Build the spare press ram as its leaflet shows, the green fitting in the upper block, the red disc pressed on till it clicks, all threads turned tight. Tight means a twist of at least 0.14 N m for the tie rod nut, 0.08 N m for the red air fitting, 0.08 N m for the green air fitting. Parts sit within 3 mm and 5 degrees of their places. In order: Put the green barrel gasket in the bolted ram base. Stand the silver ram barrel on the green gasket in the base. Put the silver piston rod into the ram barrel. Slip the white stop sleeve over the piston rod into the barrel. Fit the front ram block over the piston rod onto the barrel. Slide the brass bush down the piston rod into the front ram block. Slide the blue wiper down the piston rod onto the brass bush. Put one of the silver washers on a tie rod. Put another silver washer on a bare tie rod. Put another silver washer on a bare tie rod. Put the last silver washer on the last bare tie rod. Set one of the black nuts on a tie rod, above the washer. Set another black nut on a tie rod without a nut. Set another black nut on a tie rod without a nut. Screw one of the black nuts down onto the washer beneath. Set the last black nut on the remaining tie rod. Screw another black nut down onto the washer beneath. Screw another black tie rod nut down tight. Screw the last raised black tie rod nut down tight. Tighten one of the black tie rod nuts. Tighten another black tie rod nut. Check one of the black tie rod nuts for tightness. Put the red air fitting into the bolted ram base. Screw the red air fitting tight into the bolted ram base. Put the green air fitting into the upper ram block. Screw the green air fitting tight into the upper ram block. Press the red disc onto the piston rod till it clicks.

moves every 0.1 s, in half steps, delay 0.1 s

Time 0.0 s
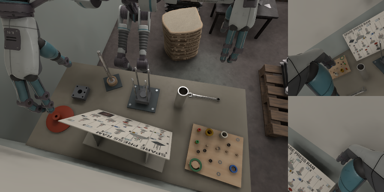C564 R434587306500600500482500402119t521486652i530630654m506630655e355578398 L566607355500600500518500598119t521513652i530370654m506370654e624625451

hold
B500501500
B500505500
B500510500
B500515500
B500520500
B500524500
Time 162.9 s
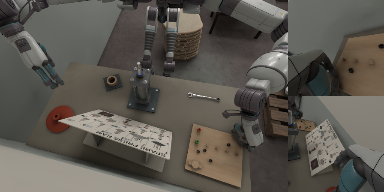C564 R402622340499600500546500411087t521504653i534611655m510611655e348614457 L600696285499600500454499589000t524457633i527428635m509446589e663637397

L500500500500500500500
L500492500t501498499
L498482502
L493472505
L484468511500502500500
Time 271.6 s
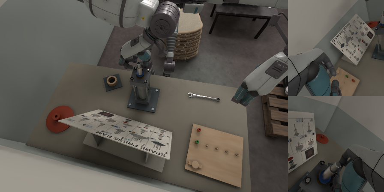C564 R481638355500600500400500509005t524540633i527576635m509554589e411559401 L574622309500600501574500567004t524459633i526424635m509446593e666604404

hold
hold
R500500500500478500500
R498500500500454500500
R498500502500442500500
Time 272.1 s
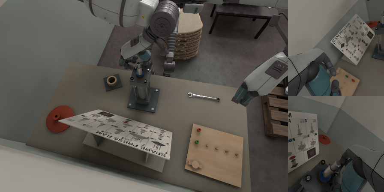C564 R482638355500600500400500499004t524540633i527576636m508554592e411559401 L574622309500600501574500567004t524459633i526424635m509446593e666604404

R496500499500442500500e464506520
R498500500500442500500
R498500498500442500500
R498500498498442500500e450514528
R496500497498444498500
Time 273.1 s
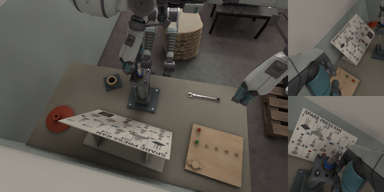C564 R480638354499600500442499419000t524543633i527573636m508554592e388570411 L573622309500600501574500567004t524459633i526424635m509446593e667604404

Rt500499500i500495500
Rt500500499i500499499
Rt502507496i502492495m500500499
Rt502516492i503485491m501500496
Rt503521489i504481488
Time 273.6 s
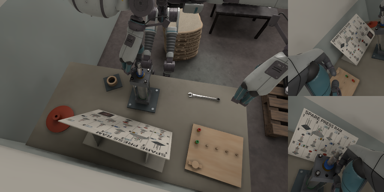C564 R481638354500600500442500419000t524543633i527570636m508554592e388570411 L574622309500600501574500567004t524459633i526424635m509446593e666604404

Rm500500496
Rt504522488i505479487m500500496
Rm500500496
Rm500500496
R500502500500504500500
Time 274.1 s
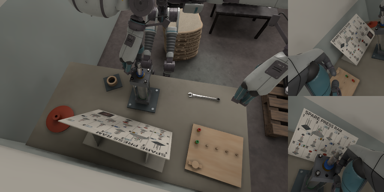C564 R481638354500600500442500419000t524543634i527570636m509554585e388570411 L574622309500600501574500567004t524459633i526424635m509446593e666604404

R500502502500516500500m500500496
R502502502500528500500
R502502502500536502500
R501502504500538502500m500501498
R501502504500540500500
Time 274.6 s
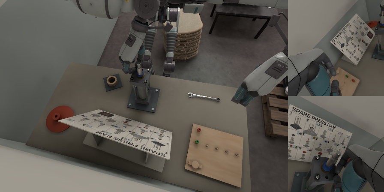C564 R481638354500600500427500432000t523544634i527571636m509554580e392569408 L574622309500600501574500567004t524459633i526424635m509446593e666604404

R502502502500540500500
R504502503502540502500
R504502503502538502500
R504502503500530500500
R502502502500520500500e518492493
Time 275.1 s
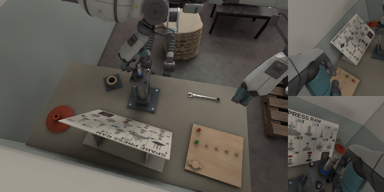C564 R481638354500600500408500460000t521544634i527571637m509555579e400567403 L574622309500600501574500567004t524459633i526424635m509446593e666604404

R502502502500514500500
R502502502500514502500
R502502502502514500500
R504502501502516500500
R504502501500524500500
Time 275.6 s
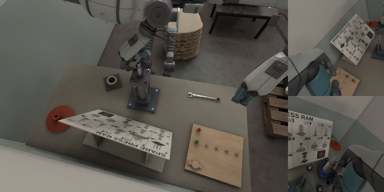C564 R481638355500600500404500472000t521543634i527571637m509555579e403566402 L574622309500600501574500567004t524459633i526424635m509446593e666604404

R504502501500532500500e524492490
R504502501500538500500e533476496
R504502501500536502500e536464502
R504502501500524502500
hold
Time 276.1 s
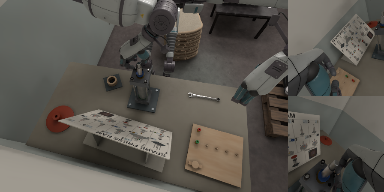C564 R481638355499600500400499500000t520544634i527570636m509555579e409561401 L574622309500600501574500567004t524459633i526424635m509446593e666604404

hold
R500500498
Rt508522487m500501500
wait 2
R500500500
Ri504481488
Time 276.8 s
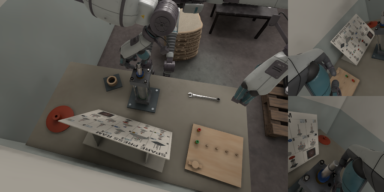C564 R481638355499600500400499502000t521544634i527570636m509556579e410560401 L574622309500600501574500567004t524459633i526424635m509446593e666604404

R500500498
hold
Rt507521487
R501502496t503511495i501491495
R503502494t499500500i499500500
R503502494t500499500i500501500
R501502494500500498500i500501500
Rt500498500i500501500
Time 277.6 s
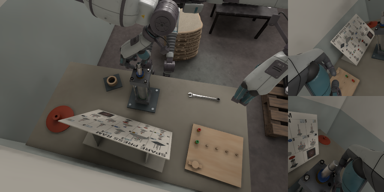C564 R481638355499600500400499502000t521544634i527571636m509556579e410560400 L574622309500600501574500567004t524459633i526424635m509446593e666604404

R500502498t500497500i500502500
Rt501495500i500506500m500500501
Rt502498499m500499506
Ri500503499m500500507
Rm500500507
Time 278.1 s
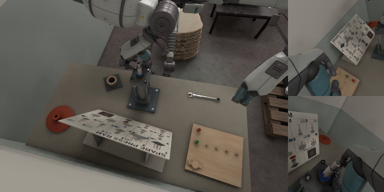C564 R481638355500600500400500502006t522539634i527576636m509556581e410561400 L574622309500600501574500567004t524459633i526424635m509446593e666604404

Rt501501500i500499500m500500507
Rm500499506
Rm500499504
hold
Rm500500501
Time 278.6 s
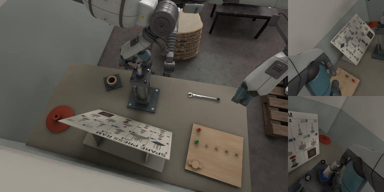C564 R481638355500600500400500502004t524541633i527576636m509554592e410561400 L574622309500600501574500567004t524459633i526424635m509446593e666604404

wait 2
R500500500500486500500
R500500500500462500500
R498500500500446500500
R496500499500442500500e462506521
R496500499500442500500
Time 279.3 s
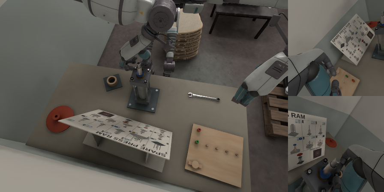C564 R481638354500600500402500480004t524541633i527576636m509554593e406562402 L574622309500600501574500567004t524459633i526424635m509446593e666604404

R498500500500440500500
R498500500498440500500e450514530
R498500498498442500500i499499500
R498500500498456500500t500504500i500496500
Rt500505500i500494500
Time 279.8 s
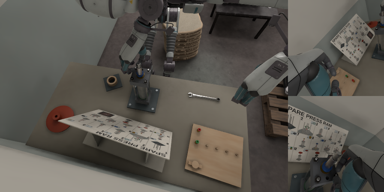C564 R481638354499600500426499433004t524541633i527576636m509555593e395565409 L574622309500600501574500567004t524459633i526424635m509446593e666604404

R500502500500496498500i501494500
Rt500499500i501494500
Rt500500499i500498499
Rt502508495i502491494m500500498
Rt503517491i503485490m500499496
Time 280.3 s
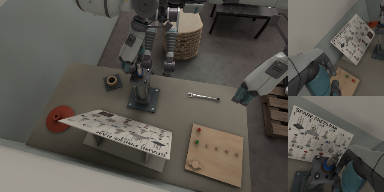C564 R481638354499600500432500426000t524543634i527570637m509555593e392566410 L574622309500600501574500567004t524459633i526424635m509446593e666604404

R502500500t503522488i504481487
Rt503521489m500500496
Rt503522488i502479487m500500496
Ri503479487m500500496
Rm500500496
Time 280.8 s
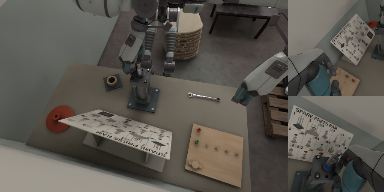C564 R481638354500600500432500427000t523544633i528570636m509554587e392566410 L574622309500600501574500567004t524459633i526424635m509446593e666604404

hold
R500500500500506500500i504479486m500500496
R502500502500516500500
R502500502500524500500
R502500502500526500500m500501498e526486489
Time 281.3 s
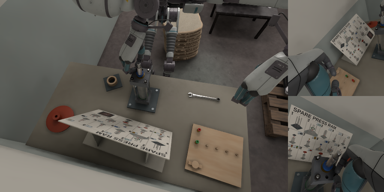C564 R481638354500600500429500430000t523544634i527571636m509554581e393566409 L574622309500600501574500567004t524459633i526424635m509446593e666604404

R502500502500528500500
R501500504500528502500
R501500504502522502500
hold
R499502504500504500500
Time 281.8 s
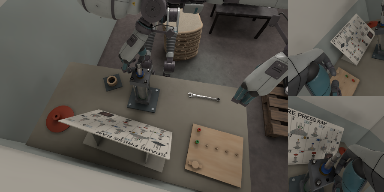C564 R481638354500600500415500448000t521544634i527571637m509555579e399564406 L574622309500600501574500567004t524459633i526424635m509446593e666604404

hold
R500500502500500500500
hold
hold
hold
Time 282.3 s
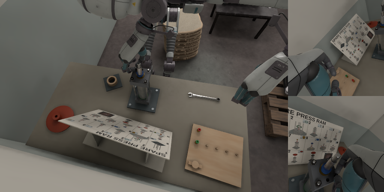C564 R481638354500600500415500448000t521544634i527571637m509555579e399564406 L574622309500600501574500567004t524459633i526424635m509446593e666604404

hold
R500500500500500500500
Rt507522488m500501500
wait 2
Rt505515493i503486492
R500500502500502500500t501504498i500496498
R502502502500504500500t499499500i499500500
Ri499501500
Rt499498500i499501500
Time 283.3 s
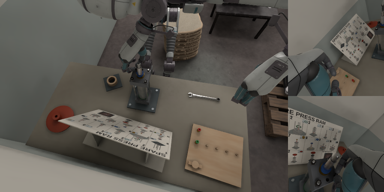C564 R481638354500600500414500449000t522544634i527571637m509556579e399564406 L574622309500600501574500567004t524459633i526424635m509446593e666604404

Rt500498500i500502500
Rt500495500i499504500
Rt500496500i499505499
Rt501498500m500499502
Rt502501500i500501499m500499507
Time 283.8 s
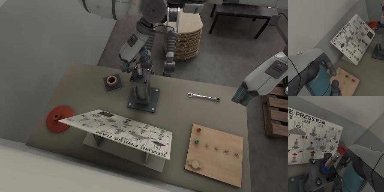C564 R481638354500600500414500449007t521539634i526576636m509556579e399564406 L574622309500600501574500567004t524459633i526424635m509446593e666604404

Rm500500507
Rm500500508
Rt501501500i500499500m500500507
Rm500499506
hold
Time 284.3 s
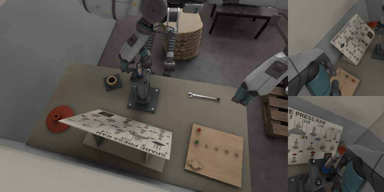C564 R481638354500600500414500449005t523540634i526576636m509555591e399564406 L574622309500600501574500567004t524459633i526424635m509446593e666604404

hold
R496482499
R492466499500496500500
R484466499500480500500
R474482499500462500500
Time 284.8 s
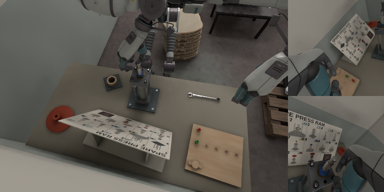C564 R480634354500600500415500447004t524541634i526576636m509554593e398563407 L574622309500600501574500567004t524459633i526424635m509446593e666604404

R460492497500446500500
R452496493500438500500e401564551
R453498491500434498500e399582553
R459498489498434498500e406598548
R472498485498434498500e423588545
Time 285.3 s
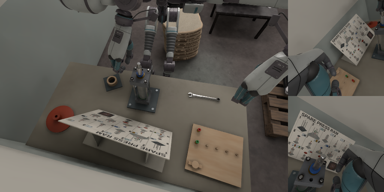C564 R470632353499600501452500412004t524541634i526576636m509554593e379574418 L574622309500600501574500567004t524459633i526424635m509446593e666604404

R484498479500434498500e442566542
R497496473500432498500e459546535
R508496467498432498500e469542523
R519498463498432498500e482536507
R526500460498434498500
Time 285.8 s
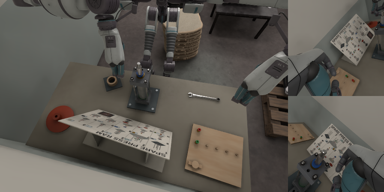C564 R469631346499600500511500401004t524541634i526576636m509554593e365590427 L574622309500600500574500567004t524459633i526424635m509446593e666604404

R527502464500438498500
R522508469501446496500
R516520480501464496500
R510530488
R505524495
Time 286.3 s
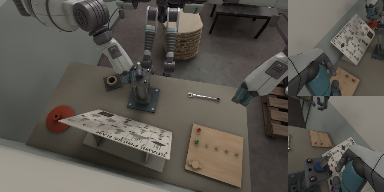C564 R474633339499600500552500415004t524541634i526576636m509554593e365598423 L574622309500600501574500567004t524459633i526424635m509446593e666604404

hold
hold
hold
R500508500
R500514498e500498502
R508512489
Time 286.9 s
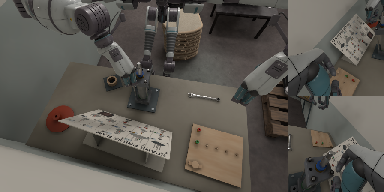C564 R474636338500600500552500415004t524541634i526576636m509554593e365600423 L574622309500600501574500567004t524459633i526424635m509446593e666604404

R517504483
R535500496
R543500520
R526498535
R498500532t504505498
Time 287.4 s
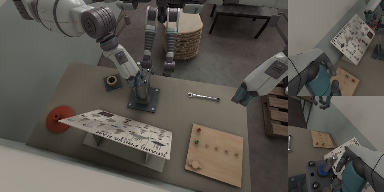C564 R479637338500600500552500415008t521537635i526576636m509554593e368598419 L573622309500600501574500567004t524459633i526424635m509446593e666605404

R468500506t501502499
R455500480e484504521
R470502464
R500502467t500499500i500498499
R534502492
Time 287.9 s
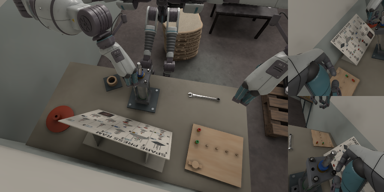C564 R475637338500600500552500415003t524541633i526576636m509554593e365599423 L574622309500600501574500567004t524459633i526424635m509446593e667604404

R545500518
R528500538t502501500
R499500536t504505499
R468500508
R455500480t500501500e486504520
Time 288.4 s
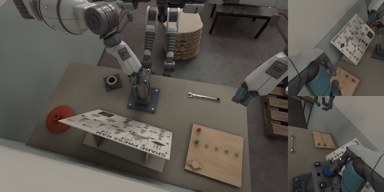C564 R480637342500600500552500415004t524540633i526576635m509554593e367599421 L574622309500600501574500567004t524459633i526424635m509446593e666604404

R472502462
R500502465
R532500492
R545500520
R528500538
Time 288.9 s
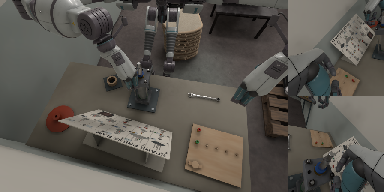C564 R477637336500600500552500415004t522540634i526576635m509554593e367599420 L573622309500600501574500567004t524459633i526424635m509446593e666604404

R500500535t505504499
R468500506
R457500480t501500500e487506518
R472502464t499500500e498502502
R502502468e511498484
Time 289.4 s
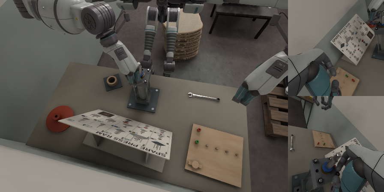C564 R476637340500600500553500415004t525541633i526578636m509554593e365600422 L574622309500600501574500567004t524459633i526424635m509446593e667604404

R534502494e518490477
R545500520
R528500536t503501500
R500500535
R468500506
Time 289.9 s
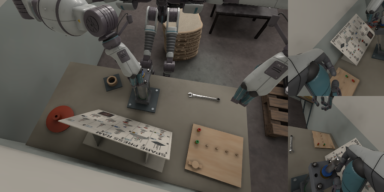C564 R481638340500600500553500415005t523539634i526576635m509554593e368598420 L574622309500600501574500567004t524459633i526424635m509446593e666604404

R455500480
R472502464
R502502468
R534500492e518488477
R545500520e515484484
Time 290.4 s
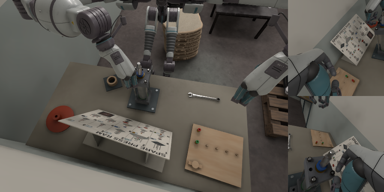C564 R475638337500600500552500415004t524541634i526576635m509554593e366600421 L573622309500600501574500567004t524459633i526424635m509446593e666604404

R528500538e502488502
R500500535t504504498
R468500506
R457500480
R472502462
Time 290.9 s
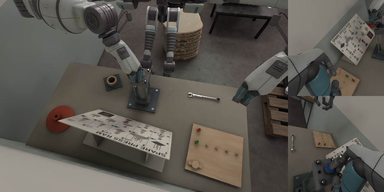C564 R479637342500600500553500415004t525541633i526577636m509554593e366599422 L574622309500600501574500567004t524459633i526424635m509446593e667604404

R500502467
R532502494
R545498520t499500501
R530498538t502501500e502488502
R502500535e486496520
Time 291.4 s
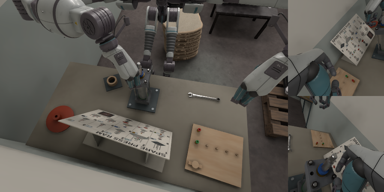C564 R479638338500600501552500415007t521538634i526576635m509554593e367599419 L573622309500600501574500567004t524459633i526424635m509446593e666604404

R468502506e481506525
R455500480e484508520
R472502464
R502502468
R534502492
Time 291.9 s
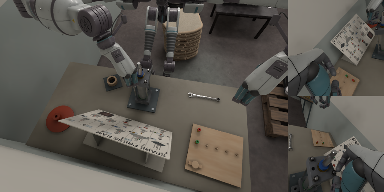C564 R475638338500600500552500415004t524541633i526576635m509554593e365599423 L574622309500600501574500567004t524459633i526424635m509446593e667604404

R545500518
R528500538
R500500535t504504499
R468500506e479502529
R455500480
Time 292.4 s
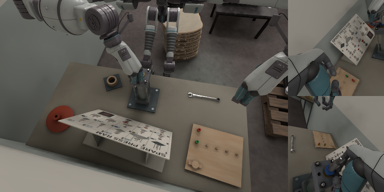C564 R480638342500600500552500415004t524540633i526576635m509554593e367599421 L574622309500600501574500567004t524459633i526424635m509446593e666604404

R472500464
R502502468t499500500
R534502492
R545500520
R528498538
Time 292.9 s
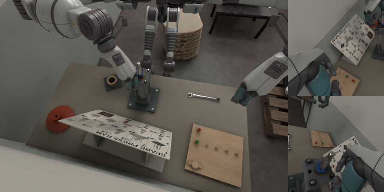C564 R477638336500600500552500415005t522540633i526576635m509554593e367599420 L573622309500600501574500567004t524459633i526424635m509446593e666604404

R500500535t505504499e489496518
R468502506e479502529
R455500482t501500500
R463500477
R481502491t499500500
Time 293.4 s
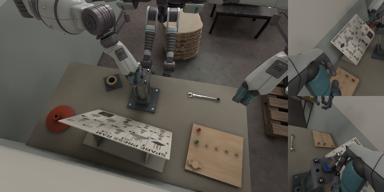C564 R476638340500600500553500415005t525541633i526578636m509554593e365599423 L574622309500600500574500567004t524459633i526424635m509446593e667604404

hold
hold
hold
hold
R509500485
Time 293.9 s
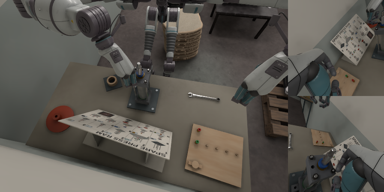C564 R474638339500600500552500415004t524541633i526576635m509554593e364600424 L574622309500600501574500567004t524459633i526424635m509446593e666604404

R521500475
R538502493
R543502518
R526500535
R498500534t505505499e486494522
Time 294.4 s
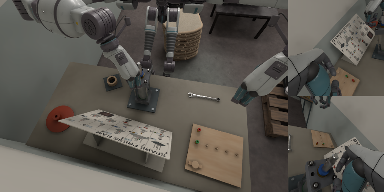C564 R479638338500600501552500415008t520537634i526576635m509554593e368599419 L573622309500600501574500567004t524459633i526424635m509446593e666604404

R468500508
R457500480t501500500
R472502462500500500500t499500500
R500502467
R534500494
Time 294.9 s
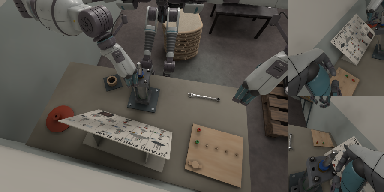C564 R475638338500600500553500415004t525541633i526576635m509554593e365600422 L574622309500600501574500567004t524459633i526424635m509446593e667604404

R547498521
R528500536t503501500e504486501
R500500535t506504499
R468500508
R457502480t500501500
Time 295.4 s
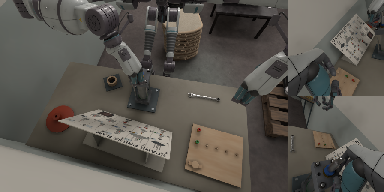C564 R480638342500600500553500415004t524540634i526576635m509554593e367598421 L574622309500600501574500567004t524459633i526424635m509446593e666604404

R472502462t499500500
R502502468
R534500494
R545500520
R528500538e504488501
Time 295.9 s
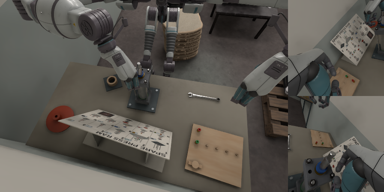C564 R477638336500600500552500415005t521540634i526576635m509554593e367600420 L573622309500600501574500567004t524459633i526424635m509446593e666604404

R500500535t505504499
R468500506
R455500480
R472502464
R502502468
